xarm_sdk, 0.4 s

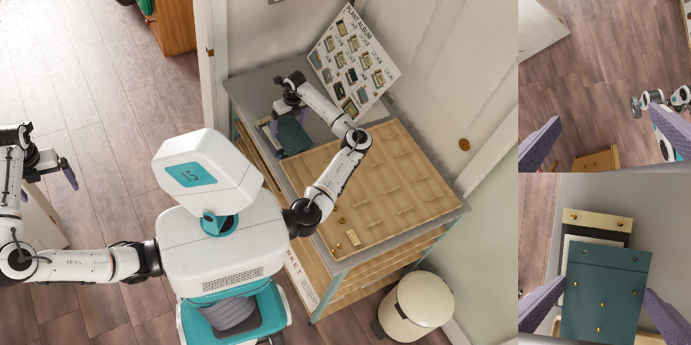R 522 -378 71, 0 0 -100, 20 -98 0, 115. L 324 432 313, 0 0 -100, 0 -100 0, 128. Base. Camera -442 99 1476, 49 -19 -85, -30 -95 4
right.set_servo_cartesian([521.7, -377.7, 71.3, -180.0, 0.1, 11.7])
right.set_gripper_position(764)
left.set_servo_cartesian([324.2, 432.3, 313.0, -180.0, 0.0, 0.0])
left.set_gripper_position(850)
base.move(0.0, 0.0, 0.0)

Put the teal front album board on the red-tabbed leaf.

right.set_servo_cartesian([544.4, -348.4, 71.6, -179.9, -0.1, 12.2])
right.set_gripper_position(701)
left.set_servo_cartesian([324.1, 432.1, 313.0, -180.0, 0.0, 0.0])
base.move(0.2, 0.0, 0.0)
